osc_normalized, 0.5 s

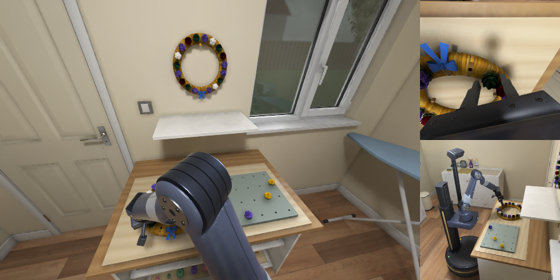R 426 331 64, 33 9 -94, -28 96 0, 46. Base. Head -10 30. Camera 30 139 691, 85 -15 -50, -17 -98 0

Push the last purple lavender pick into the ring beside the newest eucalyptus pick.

[0.005, -0.002, 0.091, 0.000, 0.000, 0.000, 0.15, 0.000, 0.000, 0.000, 0.000, 0.000]
